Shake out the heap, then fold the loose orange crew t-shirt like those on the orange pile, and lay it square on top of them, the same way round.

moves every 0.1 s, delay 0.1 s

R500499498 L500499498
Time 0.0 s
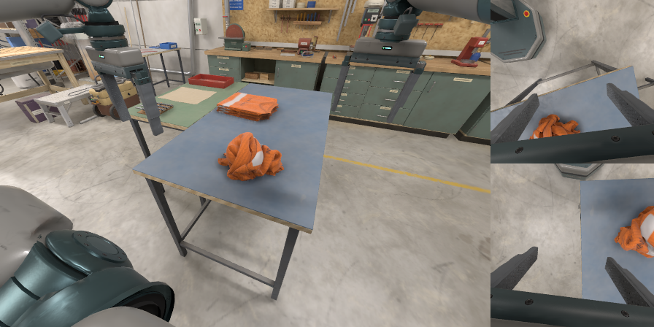C539 R580554371500600500416500555128e582503287 L433556359500600500416500555128e368502305 E533538

E491500
E469501
E437502
E404502
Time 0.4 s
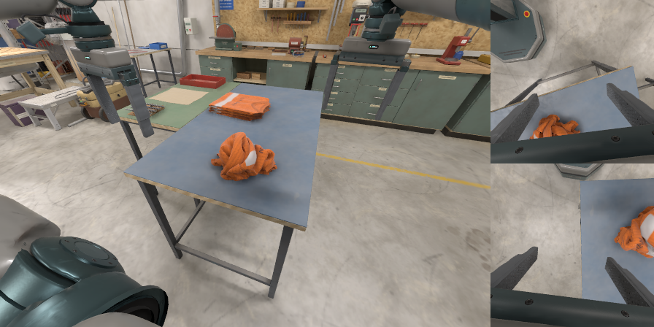C539 R564554379500600500411500545128e575503296 L418556351500600500411500545128e361502290 E527539

E377503
E361503
E356504
E364504
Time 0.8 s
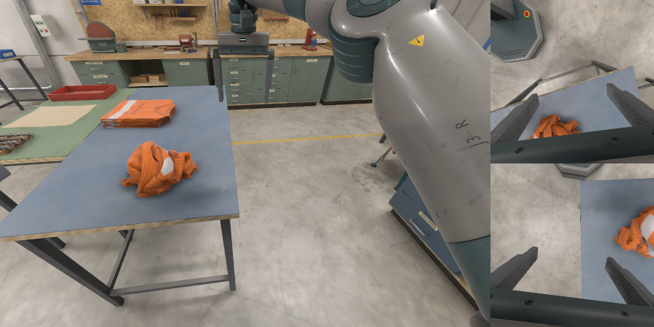C540 R473554390500600500400500491128e527503326 L365556289500600500400500491128e349502206 E494539

E384503
E415502
E450501
hold
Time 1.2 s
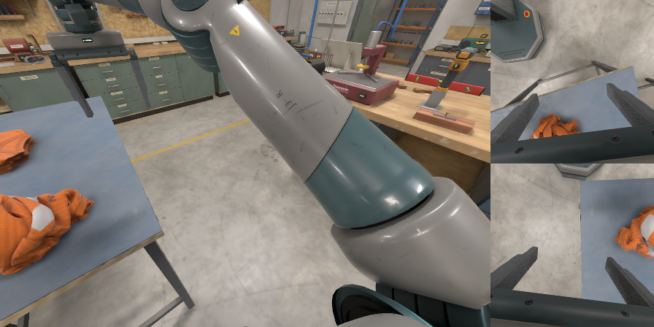C540 R409554365500600500413500451128e484503328 L352556228500600500413500451128e371502146 E470540

hold
hold
hold
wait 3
B501498502
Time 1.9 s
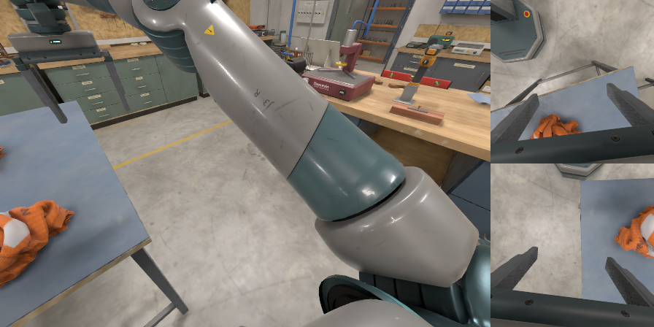C540 R405554362500600500415500448128e481503328 L352556224500600500414500448128e374502143 E468540

B503494507
B504489511
L502498501 B506484515
B508480519
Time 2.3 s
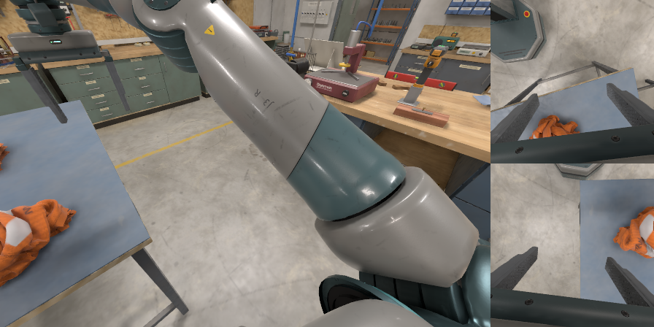C540 R405554362500600500415500448128e482503329 L352556224501600500414500448128e375502143 E469540

B510477524
B511473528
B513469532
B515465536
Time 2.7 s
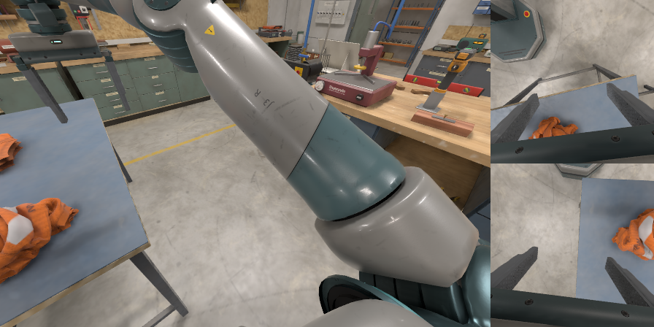C540 R405554362500600500415500448128e481503330 L352556224501600500414500448128e376502143 E469540

B517462539
B519458543
B520455547
B521452550
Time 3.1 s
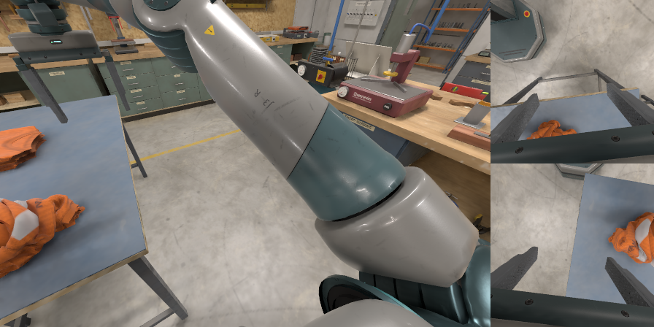C540 R405553363500600500415500448128e481503330 L352556224500600500414500448128e377502143 E468540

B523449552
B524446555
B525444559
B527441561
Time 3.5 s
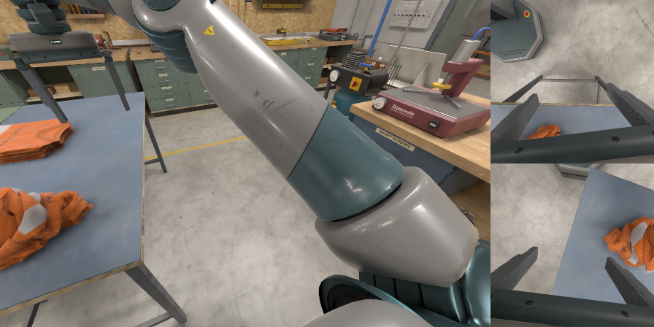C540 R405554362500600500415500448128e480503330 L352556224500600500414500448128e377502143 E468540

B528439563
B529438565
B530436566
B530435568
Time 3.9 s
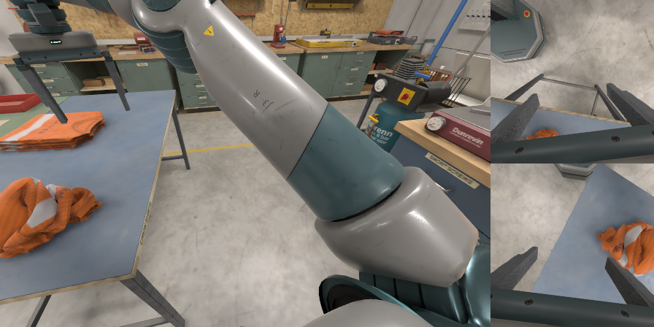C540 R404554363500600500415500448128e480503331 L352556224500600500414500448128e378502143 E468540

B531434569
B531433570
B531432570
B532432571
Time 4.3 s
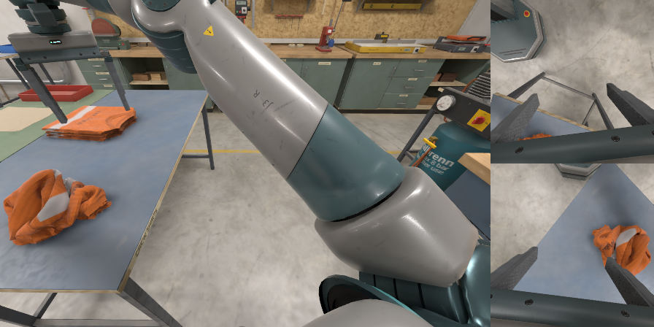C540 R404554362500600500415500448128e480503331 L352556224500600500414500448128e378502143 E468540

B532432571
B532432571
B532433570
B531434569
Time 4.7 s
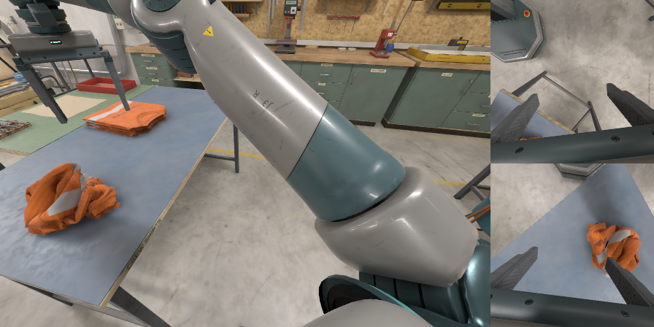C540 R404554362500600500415500448128e480503331 L352556224500600500414500448128e378502143 E468540

B530434568
B530435567
B530437566
B528439564
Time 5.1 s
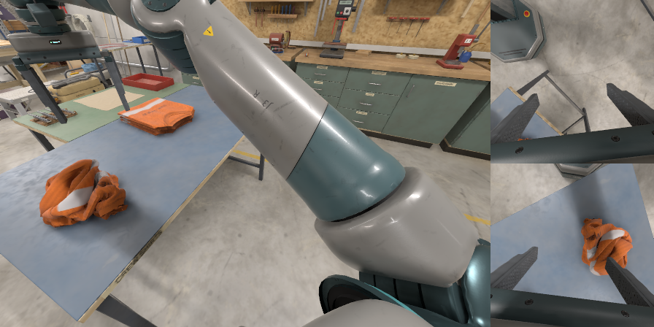C540 R404553362500600500415500448128e480503330 L352556224500600500414500448128e377502143 E468540

B527441562
B526443559
B525445557
B524447554
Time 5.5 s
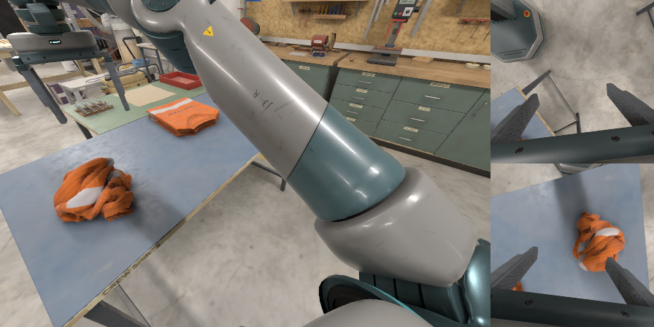C540 R404554362500600500415500448128e480503330 L352556224500600500414500448128e377502142 E468540

B522450552
B520453548
B519457545
B518460541
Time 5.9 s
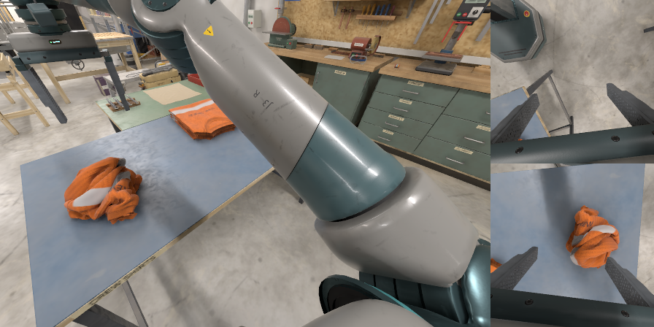C540 R404554362500600500415500448128e480503329 L352556224500600500414500448128e376502142 E468540

B516463538
B514467534
B512471530
B511475526
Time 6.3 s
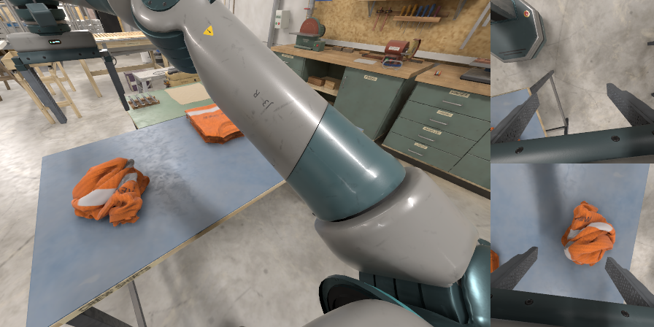C540 R404554362500600500415500448128e480503328 L352556224500600500414500448128e375502142 E468540

B509479522
B507483517
B505487513
B504491509
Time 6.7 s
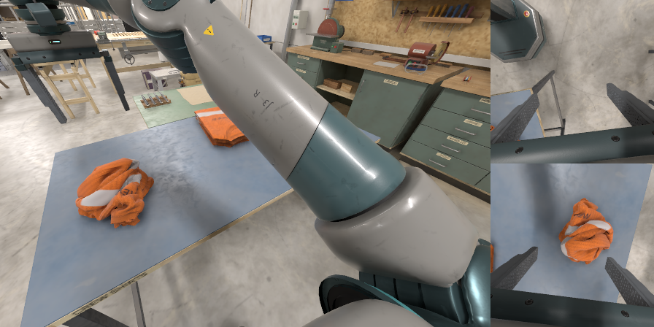C540 R404554362500600500415500448128e481503328 L352556224500600500414500448128e374502142 E468540

B502496505
hold
hold
hold
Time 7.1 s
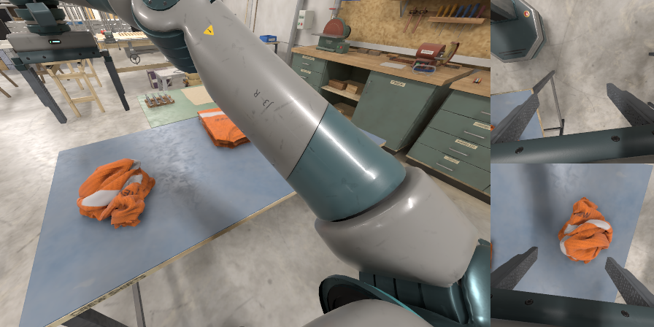C540 R404554362500600500415500448128e481503328 L352556224500600500414500448128e373502142 E468540

hold
hold
E510500
E535500
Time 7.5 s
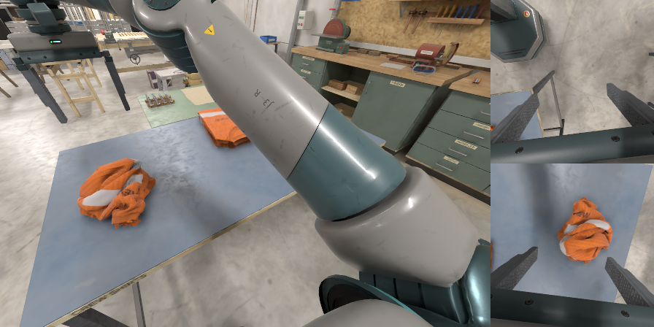C540 R405554363500600500414500448128e481503328 L352556224500600500414500448128e373502143 E469540

E567500
E593500
E602500
E589500
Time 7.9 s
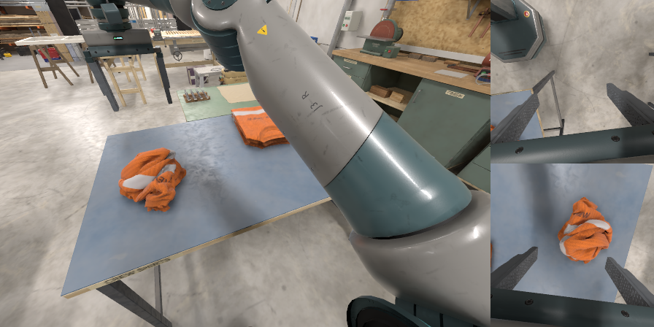C540 R446553384500600500403500474128e510503329 L357556266500600500403500474128e355502182 E485540

E559500
hold
hold
hold
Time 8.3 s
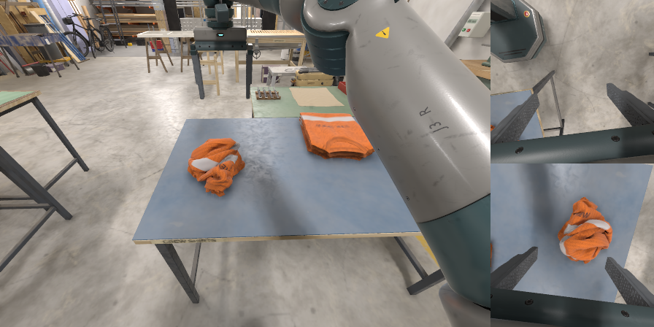C540 R488553392500600500400500500128e535503323 L371556301500600500400500500128e348502220 E500540

hold
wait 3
R500500498
R499501498500501502500
R496504498499502504500
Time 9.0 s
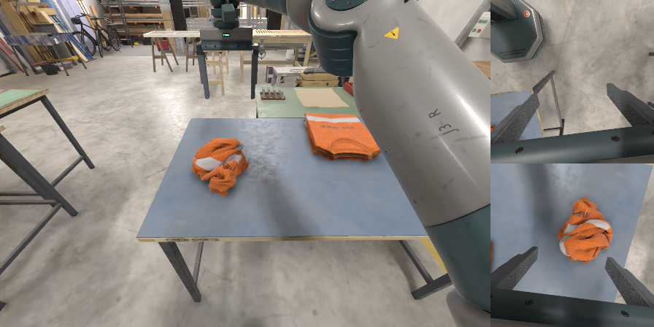C540 R488554392500600500400500501128e536503323 L372556302500600500400500501128e348502221 E500540

R494506497498504506500
R490508496497505508500
R487510496496507510500
R484511495495509512500
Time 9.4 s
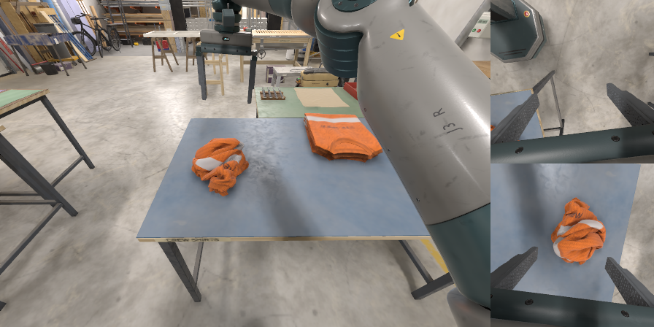C540 R485557392491600497401491507128e539504325 L372556302500600500400500501128e348502221 E500540

R481511494494511515500
R478510492492513517500
R475509490490515519500e522510509
R473506488487517520500e522511508
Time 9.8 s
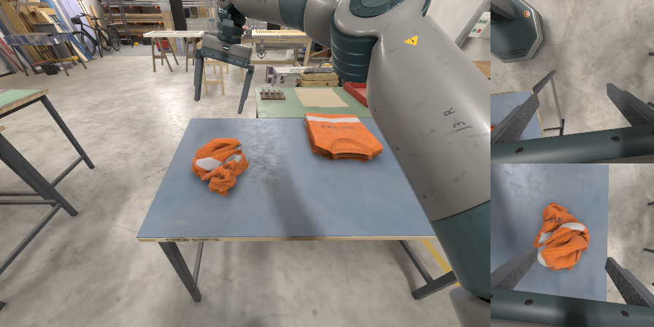C540 R477561390471595491406474523128e547507327 L372556302500600500400500501128e347502221 E500540

R471501488485519521500
R471496487482521523500
R471491486479523524500
R473485486475525525500
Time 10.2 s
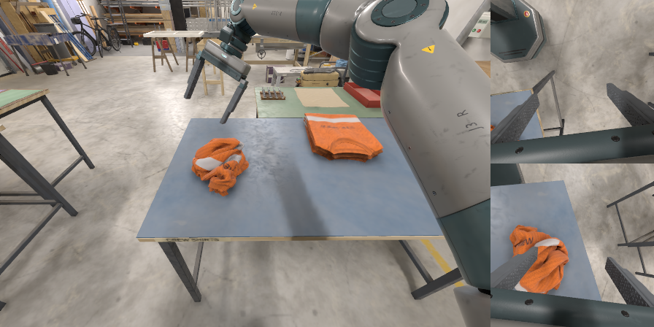C540 R466561386444581483425459552128e558511330 L372556302500600500400500501128e348502221 E500540

R475478487471526525500
R480471489466527525500
R485465492462527525500
R492460495458528525500
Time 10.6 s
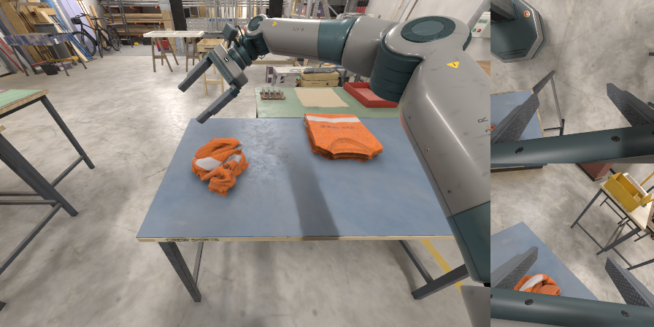C540 R458552382417552481460470587128e572518332 L372556302500600500400500501128e347502221 E500540

R500457499454527524500
R508455504450526524500
R511455509447525524500
R503459515448524522500e527515497
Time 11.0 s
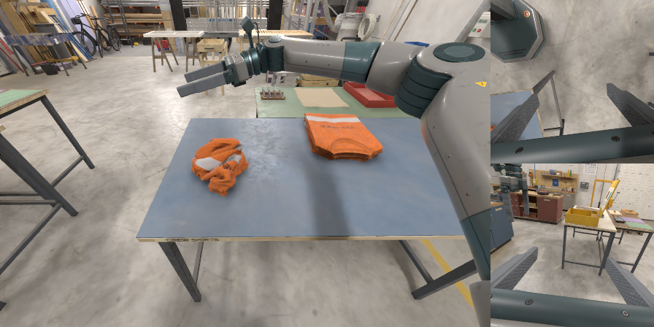C540 R458537383402516491495521598128e588526332 L372556302500600500400500501128e347502221 E500540

R490467521453522518500e507504499
R478479525457520513500e490497502
R474491527460519509500e482494503
R476503527460519507500e480493503
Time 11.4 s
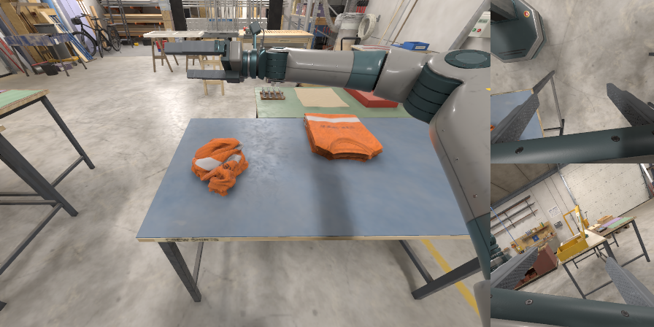C540 R452528392401499513509570571128e588526332 L371556302500600500400500501128e347502221 E500540

R480513525459520505500e481492502
R484525522458521502500e480491502
R486536517458521500500e479490502
R489546512458520498500e478490501
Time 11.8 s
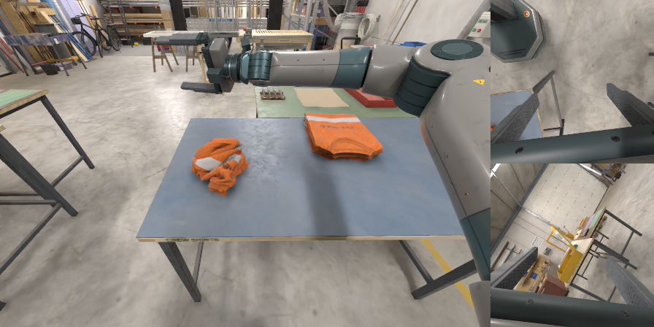C540 R446535400407508536517596524128e581522332 L372556302500600500400500501128e347502221 E500540

R494556506457521495500e477490501
R501558504458523493500
R509552503464524492500e481494501
R516545502469523491500e483496501
